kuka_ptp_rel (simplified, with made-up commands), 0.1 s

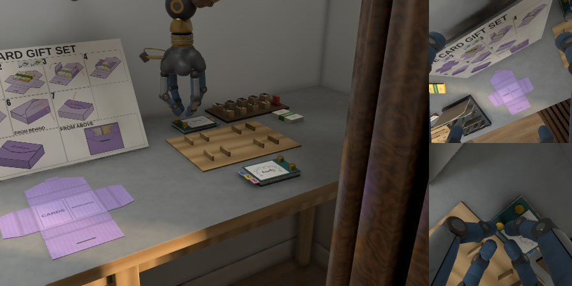R joints 19 93 -117 72 -78 65 -46, 797 -89 70, 0 0 -100, 10 -99 0, 22, tips 0 -21 179, 21 0 179, 0 21 178, -21 0 179. L joints -41 102 82 84 -98 -98 64, 774 241 405, 4 -2 -100, 32 -95 3, 195, tips 0 110 179, 110 0 179, 0 -110 179, -110 0 179. Torso joints 366. Camera -255 396 470, 80 -44 -40, -48 -87 0

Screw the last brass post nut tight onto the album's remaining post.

R: PTP_REL {A1 0.38, A2 -0.69, A3 1.17, A4 0.00, A5 -1.14, A6 0.85, A7 -4.99}
R: GRIP(20.6)
R: SET_thumb({thumb_x 0.0, thumb_y 1.8, thumb_z -0.1})
R: SET_index({index_x -2.4, index_y -0.5, index_z 0.2})
R: SET_middle({middle_x 0.1, middle_y -1.5, middle_z 0.0})
R: SET_ring({ring_x 1.2, ring_y 0.0, ring_z -0.4})
L: PTP_REL {A1 0.02, A2 0.11, A3 -0.09, A4 -0.12, A5 -0.10, A6 -0.11, A7 0.06}
SET_torso({t1 -1.8})
